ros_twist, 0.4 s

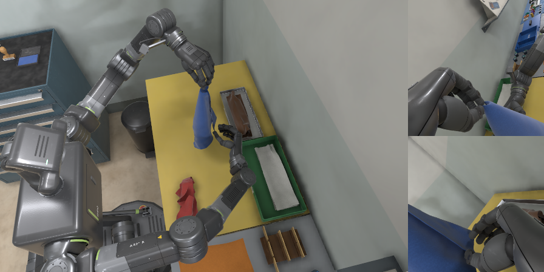R 563 181 155, -59 80 -6, 80 59 2, 17, tips 15 31 124, 21 63 126, 4 62 125, -12 63 122, -28 66 109. L 521 227 386, 20 -29 -94, -54 76 -35, 0, tips 16 -44 122, 21 -57 125, 4 -54 124, -13 -52 122, -28 -53 109. Base. Camera 431 -357 1037, 7 51 -86, 97 -23 -6

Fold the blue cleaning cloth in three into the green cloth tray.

right_twist: {linear: {x: -0.014, y: 0.034, z: -0.001}, angular: {x: 0.00, y: -0.02, z: 0.00}}
right_gripper: {position: 0.017}
right_thumb: {thumb_x: 0.000, thumb_y: 0.000, thumb_z: 0.000}
right_index: {index_x: 0.000, index_y: 0.000, index_z: 0.000}
right_middle: {middle_x: 0.000, middle_y: 0.000, middle_z: 0.000}
right_ring: {ring_x: 0.000, ring_y: 0.000, ring_z: 0.000}
right_little: {little_x: 0.000, little_y: 0.000, little_z: 0.000}
left_twist: {linear: {x: 0.000, y: 0.000, z: 0.000}, angular: {x: 0.00, y: 0.00, z: 0.00}}
left_gripper: {position: 0.000}
left_thumb: {thumb_x: 0.000, thumb_y: 0.000, thumb_z: 0.000}
left_index: {index_x: 0.000, index_y: 0.000, index_z: 0.000}
left_middle: {middle_x: 0.000, middle_y: 0.000, middle_z: 0.000}
left_ring: {ring_x: 0.000, ring_y: 0.000, ring_z: 0.000}
left_little: {little_x: 0.000, little_y: 0.000, little_z: 0.000}
cmd_vel: {linear: {x: 0.000, y: 0.000}, angular: {z: 0.000}}
